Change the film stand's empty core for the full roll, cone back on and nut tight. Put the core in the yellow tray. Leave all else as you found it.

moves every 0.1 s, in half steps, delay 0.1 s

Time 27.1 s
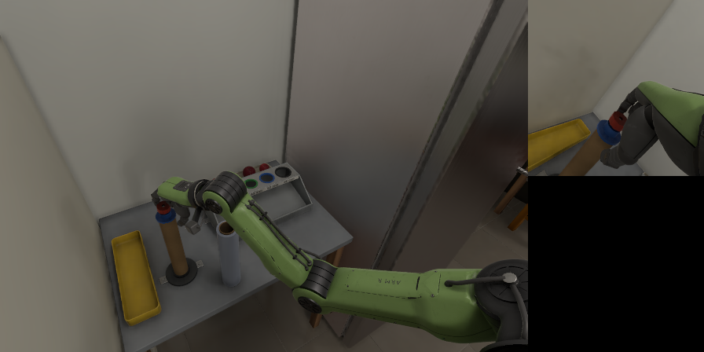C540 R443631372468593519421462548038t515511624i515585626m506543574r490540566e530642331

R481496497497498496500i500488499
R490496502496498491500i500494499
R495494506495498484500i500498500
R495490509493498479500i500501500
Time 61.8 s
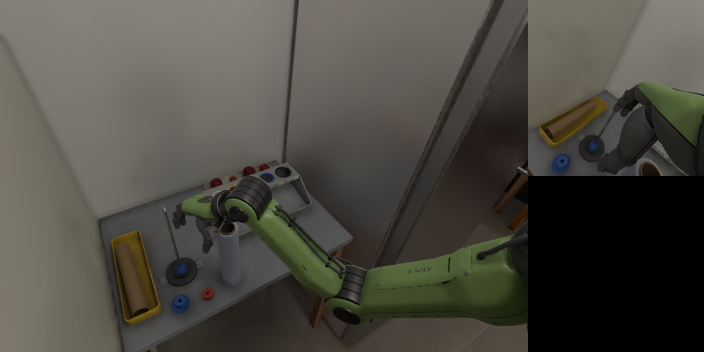C540 R462632356476597497428484567077t515501624i524593625m506593625r490540566e546635323

R538498526484532505500
R539498529484532505500
R540496527486532506500
R540498527486532506500
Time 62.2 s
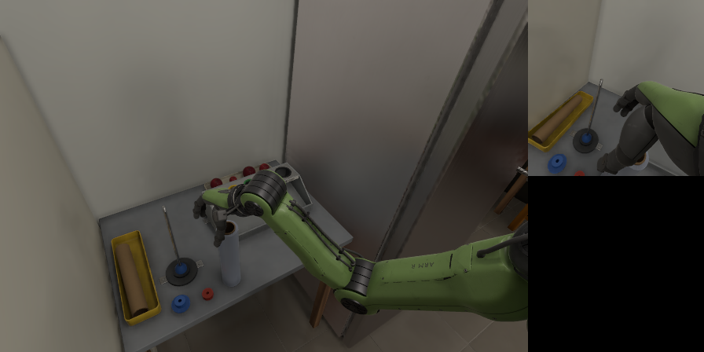C540 R471631363469595491450491586077t515501624i524593625m506593625r490540566e553636329

R540498527487532507500
R538496526487532507500
R536498523490528506500
R530498520493524505500
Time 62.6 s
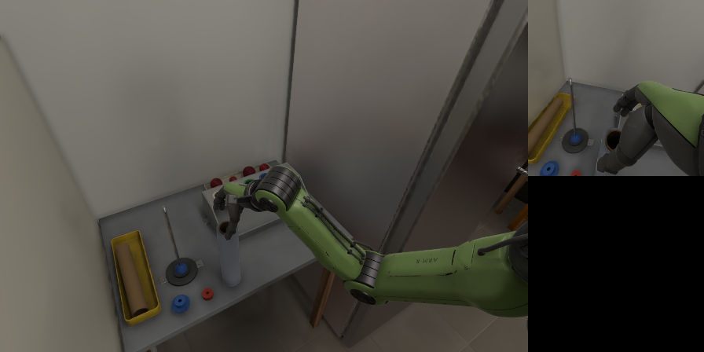C540 R479631368462592491472498596077t515501624i524593625m506593625r490540566e559636334

R523500516494518504500
R515500510496512503500
R509500505499506502500
hold
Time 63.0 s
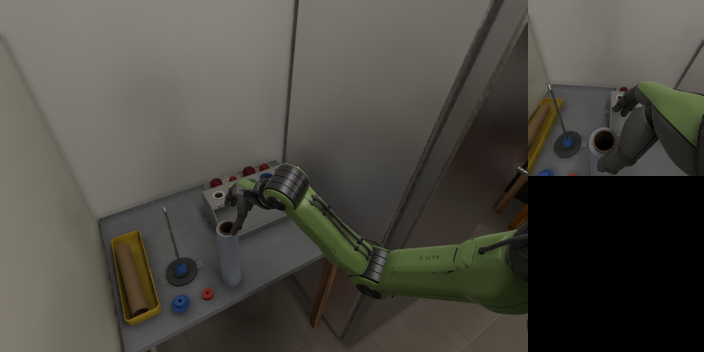C540 R483631370458591492482500598077t515501624i524593625m506593625r490540566e562636337

hold
hold
R496510500
R494524499500498500500t500505500i500495500m500496500
R490536497500496500500t500504500i500498500m500498500
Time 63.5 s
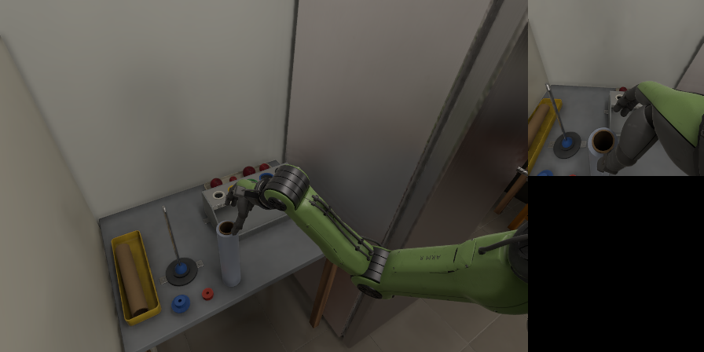C540 R482632370458591492481500598077t515501624i524593625m506593625r490540566e563637336

R490542497500494500500t500510501i500495501m500495500r500500498
R490544497500494500500t500502500i500498500m500499500r500500501
R490542497500494500500t500507500i500495500m500496500r500500499
R493536496500494500500t500497500i500500499m500499500r500500501
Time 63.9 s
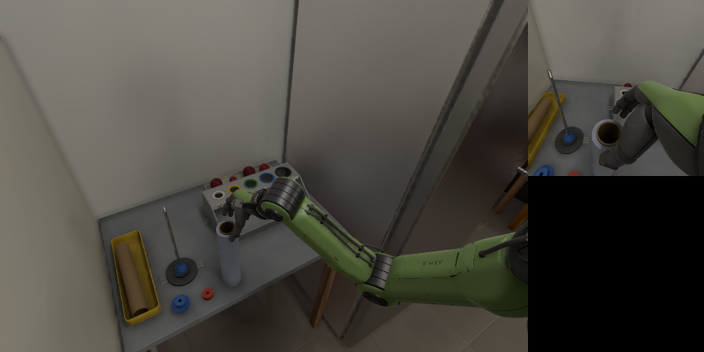C540 R480640370459591491478500597065t515508625i523588626m506589625r490540565e565639333

R495526497t500497500i500501500
R496514498
hold
hold
